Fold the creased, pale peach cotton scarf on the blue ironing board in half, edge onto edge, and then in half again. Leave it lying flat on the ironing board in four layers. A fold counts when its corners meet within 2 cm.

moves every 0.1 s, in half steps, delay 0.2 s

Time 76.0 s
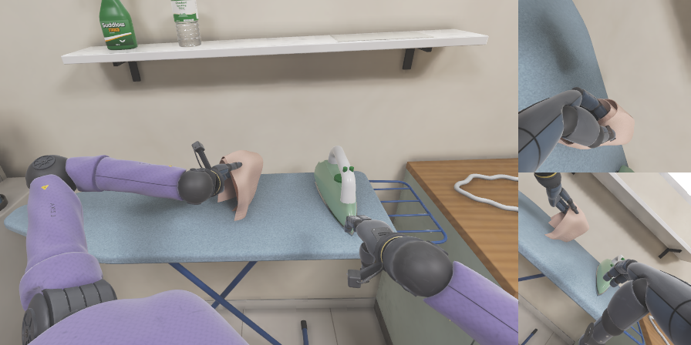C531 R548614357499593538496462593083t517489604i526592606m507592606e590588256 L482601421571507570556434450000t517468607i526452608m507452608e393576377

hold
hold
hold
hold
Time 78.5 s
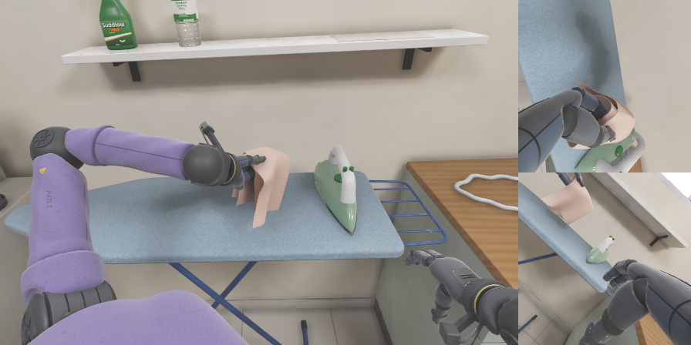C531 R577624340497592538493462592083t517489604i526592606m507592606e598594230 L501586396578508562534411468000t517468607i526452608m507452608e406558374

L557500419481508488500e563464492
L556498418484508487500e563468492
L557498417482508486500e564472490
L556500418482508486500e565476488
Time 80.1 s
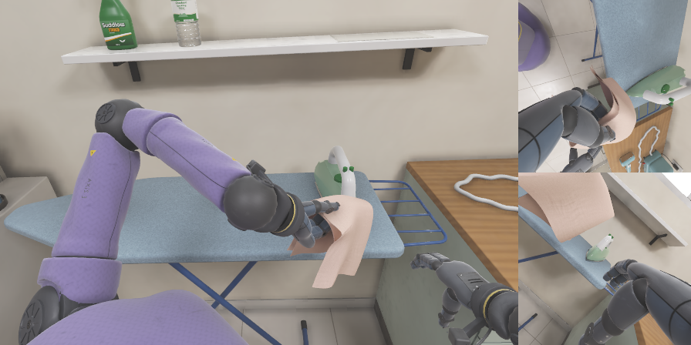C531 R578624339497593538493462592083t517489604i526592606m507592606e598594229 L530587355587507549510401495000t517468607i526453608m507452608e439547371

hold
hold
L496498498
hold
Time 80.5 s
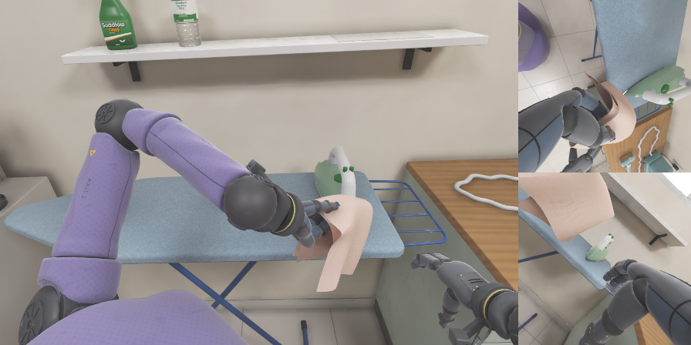C531 R578624339497593538493462592083t517489604i526592606m507592606e598594229 L530587355587506549510401495000t517468607i526453608m507452608e439547371

hold
hold
hold
hold
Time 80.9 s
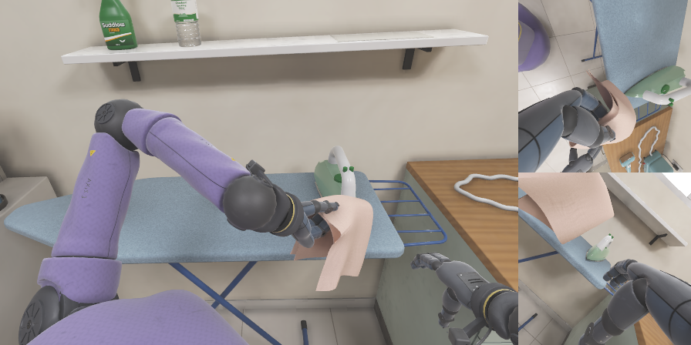C531 R578624339497593538493462592083t517489604i526592606m507592606e598594229 L530587355587507549510401495000t517468607i526453608m507452608e439547371

hold
hold
hold
hold
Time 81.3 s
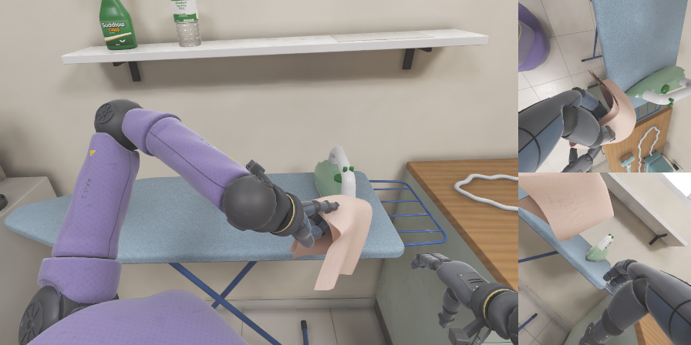C531 R578624339497593538493462592083t517489604i526592606m507592606e598594229 L530587355587507549510401495000t517468607i526453608m507452608e439547371

L498498499
hold
hold
hold
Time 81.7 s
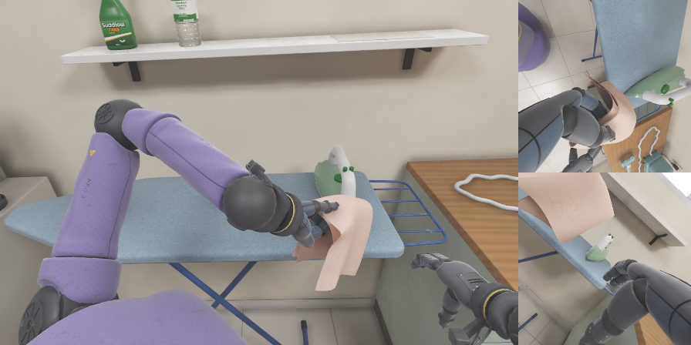C531 R578624339497593538493462592083t517489604i526592606m507592606e598594229 L530587355587507549510401495000t517468607i526453608m507452608e439547371

hold
hold
hold
hold
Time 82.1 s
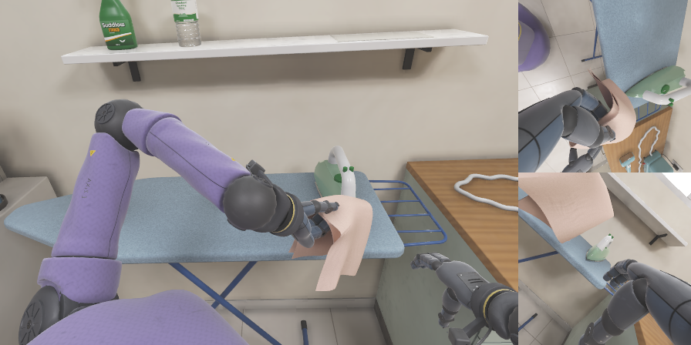C531 R578624339497593538493462592083t517489604i526592606m507592606e598594229 L530587355587507549510401495000t517468607i526453608m507452608e439547371

hold
hold
hold
hold
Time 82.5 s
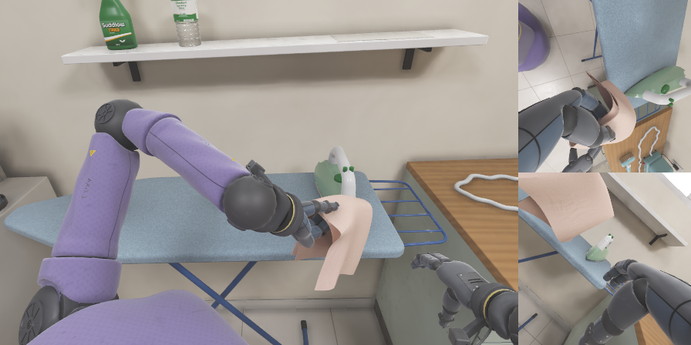C531 R578624339497593538493462592083t517489604i526592606m507592606e598594229 L530587355587507549510401495000t517468607i526453608m507452608e439547371

hold
hold
hold
hold
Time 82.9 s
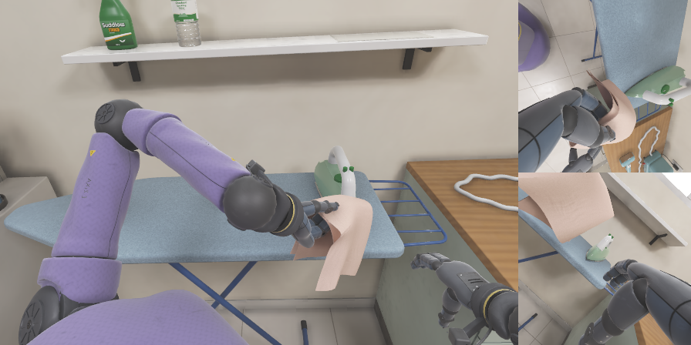C531 R578624339497593538493462592083t517489604i526592606m507592606e598594229 L530587355587507549510401495000t517468607i526453608m507452608e439547371

hold
hold
hold
hold
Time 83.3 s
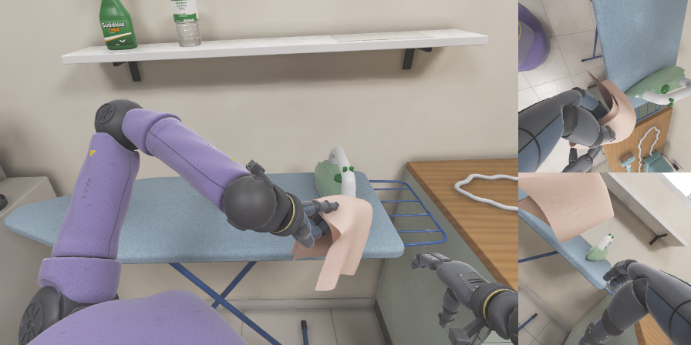C531 R578624339497593538493462592083t517489604i526592606m507592606e598594229 L530587355587507549510401495000t517468607i526453608m507452608e439547371

hold
hold
hold
hold
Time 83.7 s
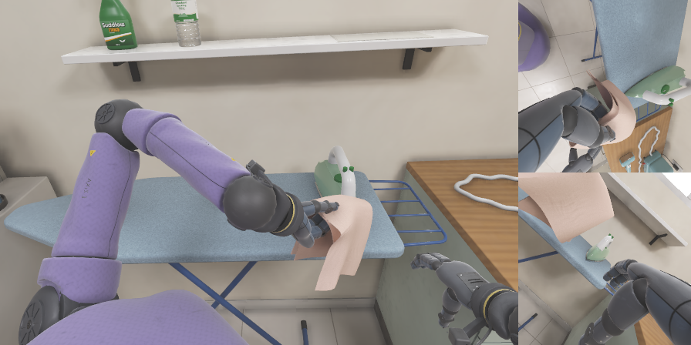C531 R578624339497593538493462592083t517489604i526592606m507592606e598594229 L530587355587507549510401495000t517468607i526453608m507452608e439547371

hold
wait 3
L503526490495500497500e521526515
L507554486489500494500e538558535
L503568495491500495500e533564537
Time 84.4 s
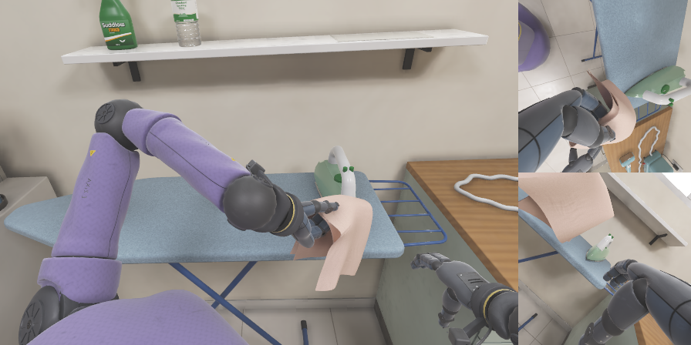C531 R578624339497592538493462592083t517489604i526592606m507592606e598594229 L530591354587507549509400498000t517468607i526452608m507452608e441549372

L493564510494500495500e509552530
L484554523496500495500e485544528
L476544537495500497500e465544529
L471534548495500497500e447546529
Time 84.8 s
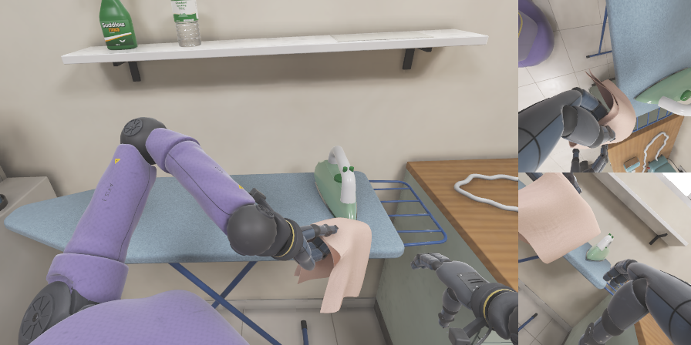C531 R578624339497593538493462592083t517489604i526592606m507592606e598594229 L529603356587506549506400502000t517468607i526453608m507452608e443560379

L467528555495500497500
L463524558495498497500
L463522558493498496500
L467514555484498492500
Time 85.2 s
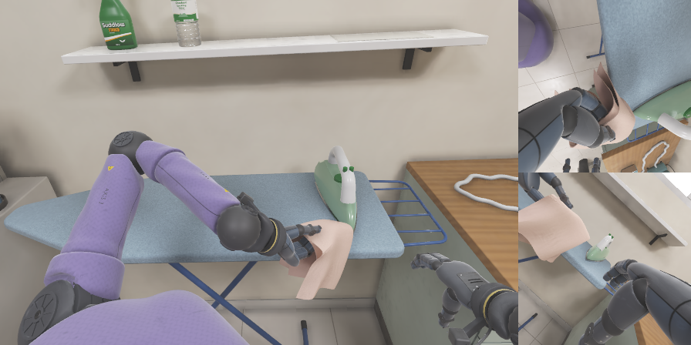C531 R578624339497593538493462592083t517489604i526592606m507592606e598594229 L522611369587507549504400507000t517468607i526453608m507452608e430569384

L469508551475498487500
L469504551470498484500e420550497
L470504550470498484500e425548493
L474502541475498487500
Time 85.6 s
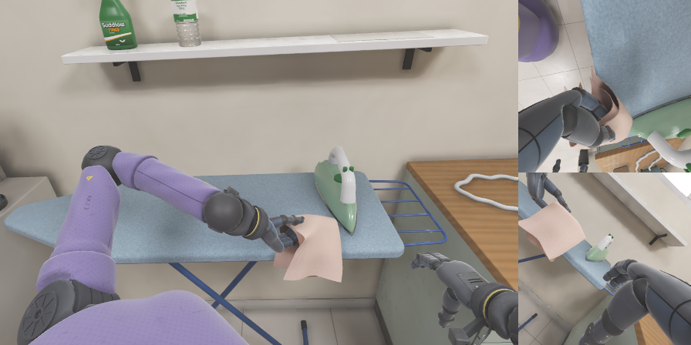C531 R578624339497592538493462592083t517489604i526592606m507592606e598594229 L516613381587508549494404526000t517468607i526452608m507452608e412578385

L482500527482498491500
L491498513491500495500
L496496503496500498500
hold
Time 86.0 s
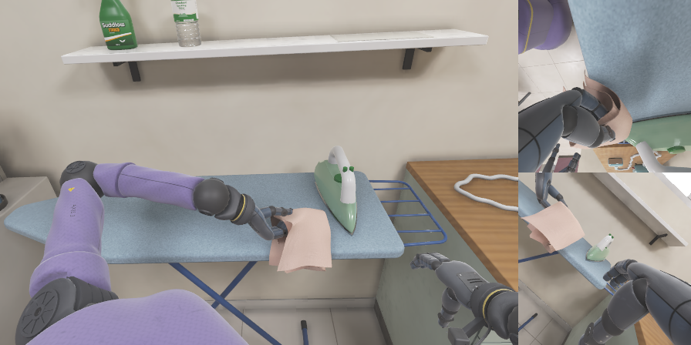C531 R578624339497593538493462592083t517489604i526592606m507592606e598594229 L513614386587508549488407536000t517468607i526452608m507452608e402584383

hold
hold
hold
hold
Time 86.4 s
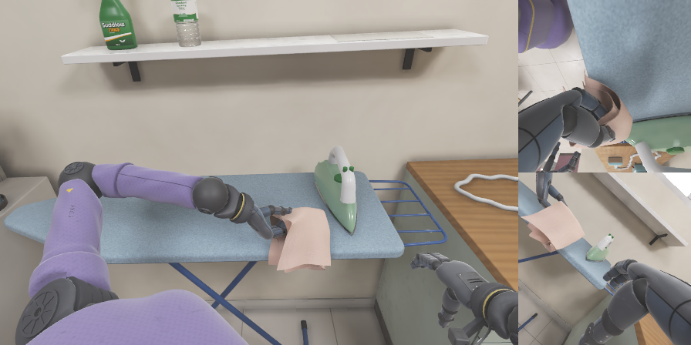C531 R578624339497593538493462592083t517489604i526592606m507592606e598594229 L512614386587508549488408536000t517468607i526452608m507452608e402584383

L500498496
hold
hold
hold
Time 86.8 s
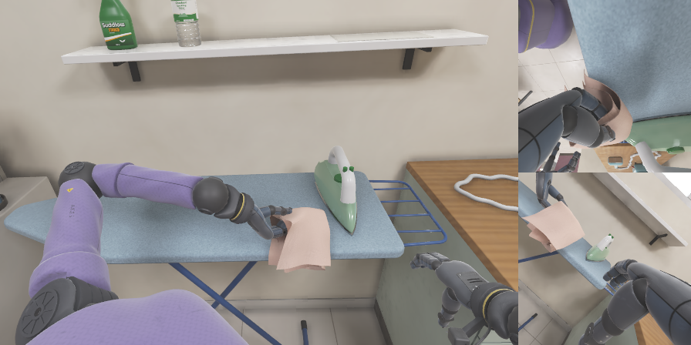C531 R578624339497593538493462592083t517489604i526592606m507592606e598594229 L513614386587508549488408536000t517468607i526452608m507452608e402584383

hold
L489500517488500496500
L477504535476498490500
L472508546472496488500
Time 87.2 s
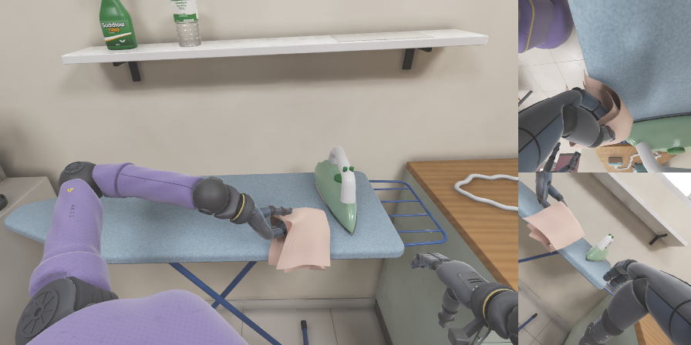C531 R578624339497593538493462592083t517489604i526592606m507592606e598594229 L512614387587509549487409539000t517468607i526452608m507452608e401584382

L472510546472498488500
L473508544472498488500
L474508543472496488500
L478508534478496491500
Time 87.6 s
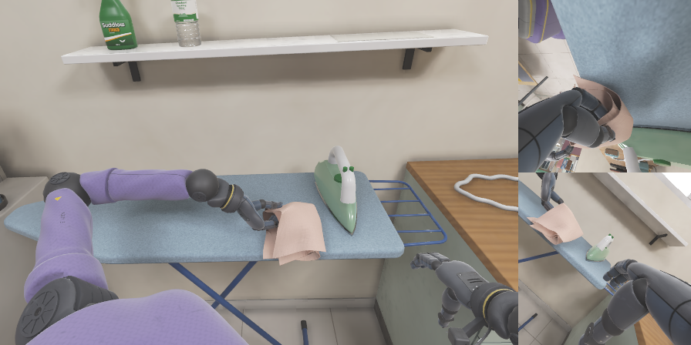C531 R578624339497593538493462592083t517489604i526592606m507592606e598594229 L506617397586512549478421557000t516468607i526452608m507452608e392589379

L485506524483498494500
L493500510
hold
L499496497500500500500
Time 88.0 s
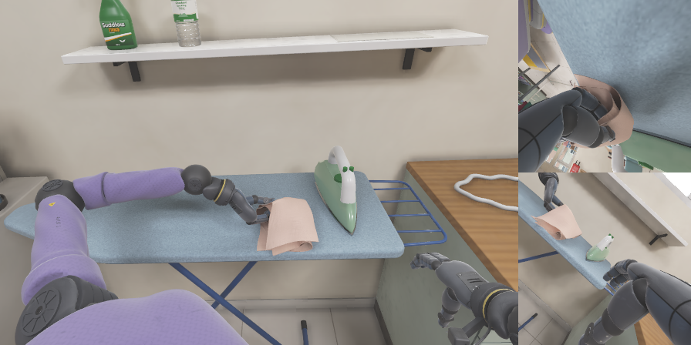C531 R578624339497593538493462592083t517489604i526592606m507592606e598594229 L503618403586513549473430566000t516468607i526453608m507452608e390592378

L499498497
L499498497
hold
hold
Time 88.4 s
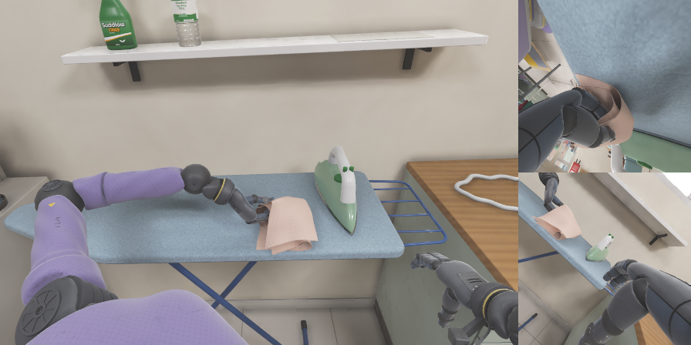C531 R578624339497593538493462592083t517489604i526592606m507592606e598594229 L503618403586514549473430566000t516468607i526453608m507452608e390592378

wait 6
L488502505488498496500
L479508514476496490500
L473512518472496488500
L473512518472496488500
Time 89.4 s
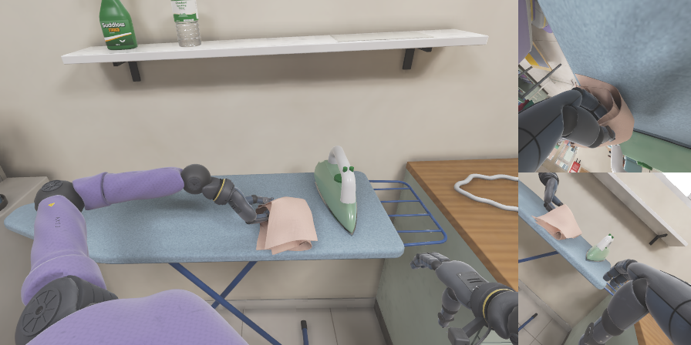C531 R578624339497593538493462592083t517489604i526592606m507592606e598594229 L501619404586515549471434570000t516468607i526452608m507452608e388593377

L472510519472496488500
L469510520472496488500
L468510517472494488500
L467508517474494489500
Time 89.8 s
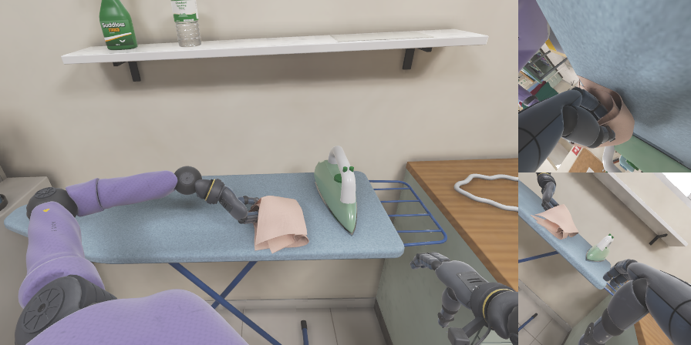C531 R578624339497593538493462592083t517489604i526592606m507592606e598594229 L495623409586518549463455581000t516468607i526453608m507452608e384596374

L473506513478496491500
L479504510483498494500
L489500503
L496498500
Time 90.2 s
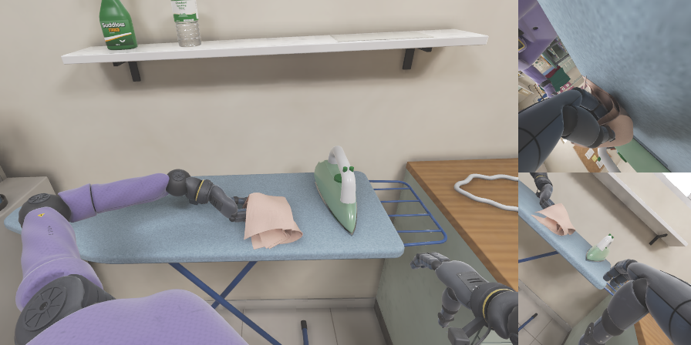C531 R578624339497593538493462592083t517489604i526592606m507592606e598594229 L489625413585520548458471586000t516468607i526453608m507452608e382597372

hold
hold
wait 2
L503480490514500507500
L506462483529500513500
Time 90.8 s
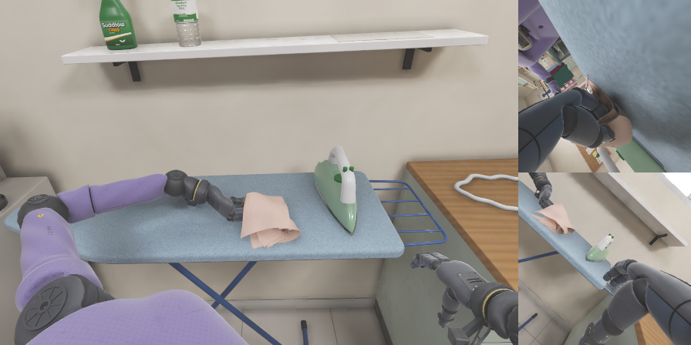C531 R578624340497593538493462592083t517489604i526592606m507592606e598594229 L488625413585520548458473586000t516468607i526453608m507452608e382597372

L508454480535500516500
L508454480535500516500
L510454480535500516500
L509454482536500514500
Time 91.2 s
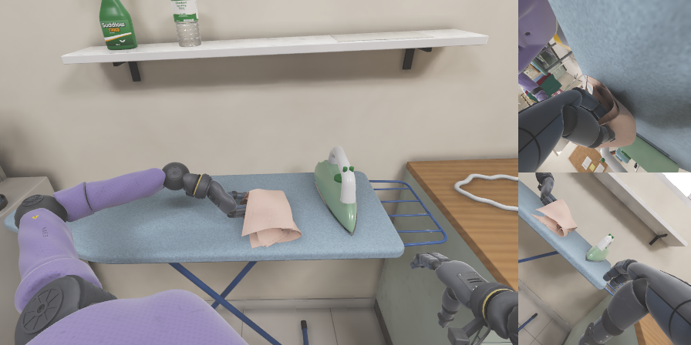C531 R578624339497593538493462592083t517489604i526592606m507592606e598594229 L490617410583518552462449577000t516468607i526453608m507452608e381597372

L507456481535500516500
L507454481535502516500
L509454482535502516500
L507456486535500516500
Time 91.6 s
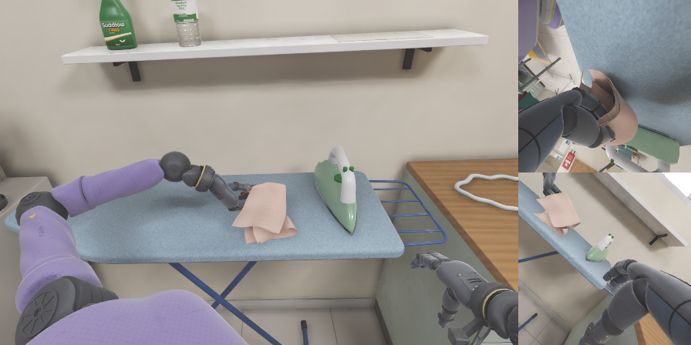C531 R578624339497593538493462592083t517489604i526592606m507592606e598594229 L492608407582513555470427562000t516468607i526453608m507453608e383594373

L503460490533500519500
L497462496532500521500
L497462501532498521500
L497462501532498521500
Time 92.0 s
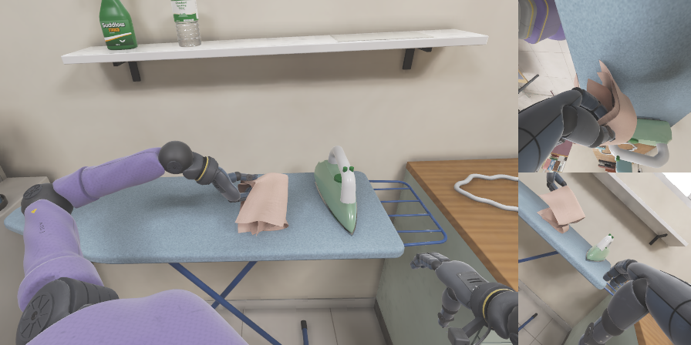C531 R578624339497593538493462592083t517489604i526592606m507592606e598594229 L493599405581510558483410539000t517468607i526453608m507453608e386590375

L498464499530498520500
L497464501529498522500
L497464501531498523500
L497464501532500521500
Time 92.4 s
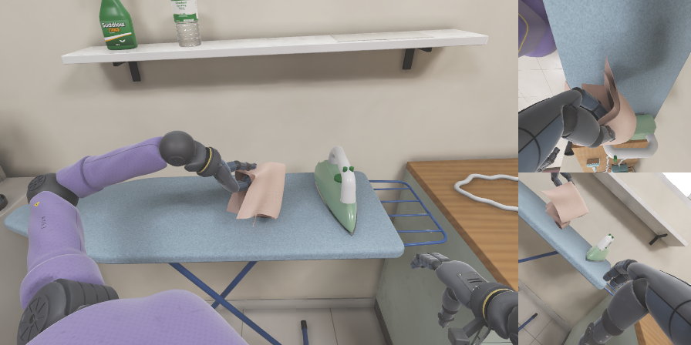C531 R578624339497593538493462592083t517489604i526592606m507592606e598594229 L492593406579509561496402520000t517468607i526453608m507453608e390585377

L496464498532500521500
L496464500531498523500
L490472506531498523500
L481482515528498524500
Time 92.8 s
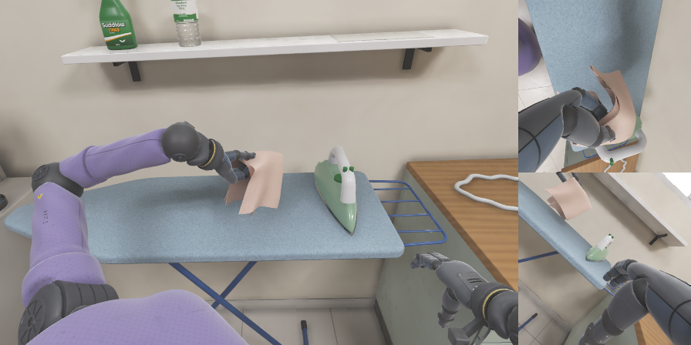C531 R578624339497593538493462592083t517489604i526592606m507592606e598594229 L492585407577507563512401497000t517468607i526453608m507453608e394579378

L473492522527498525500
L471496526527498525500
L468498526527496525500
L468498526526496527500
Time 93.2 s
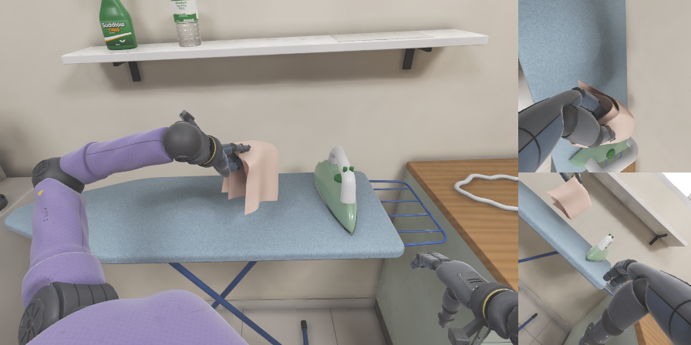C531 R578624339497593538493462592083t517489604i526592606m507592606e598594229 L486584412575508566532409474000t517468607i526453608m507453608e394578378

L468498526526498527500
L468498526527498525500
L467498526527496525500
L468498526526496527500
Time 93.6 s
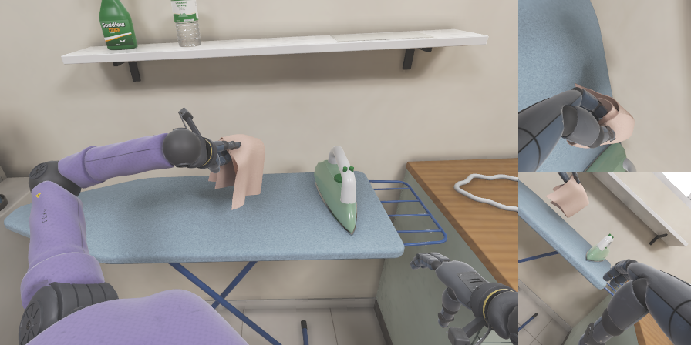C531 R578624339497593538493462592083t517489604i526592606m507592606e598594229 L480584418572509569549424458000t517468607i526453608m507453608e392580377

L468500526526498527500
L468500526527498525500
L468498526527498525500
L469498525526498524500
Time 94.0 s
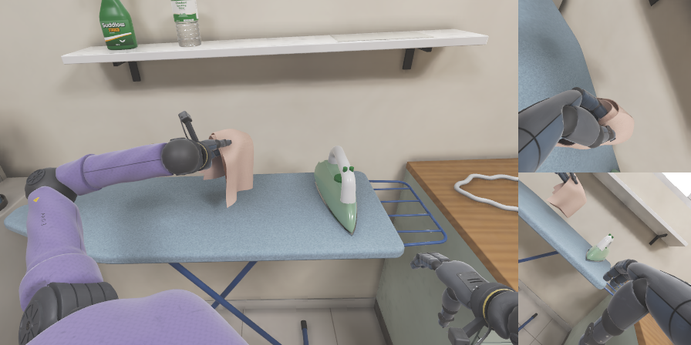C531 R578624339497593538493462592083t517489604i526592606m507592606e598594229 L473584425569508572563445446000t517468607i526453608m507452608e389584376

L477498518521498520500e490506493
L483496511515498515500e491488491
L486494509511498510500e494476490
L485496508511498510500e494476490
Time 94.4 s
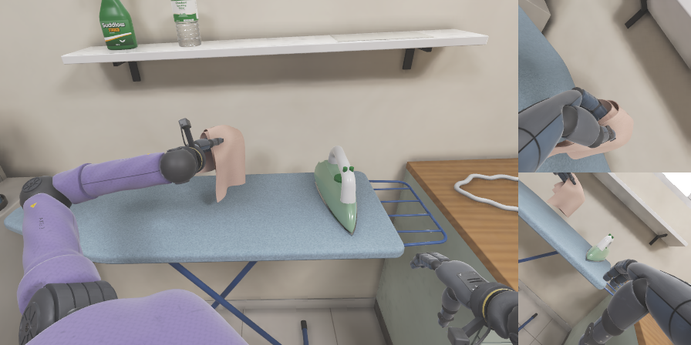C531 R578624340497593538493462592083t517489604i526592606m507592606e598593229 L469584429568508573569461440000t517468607i526453608m507452608e385586374

R499498497 L484498510511498510500e494480490
L484496510512498511500e494476490
L483498511512498511500e497472489
L487498507509498509500e497476492
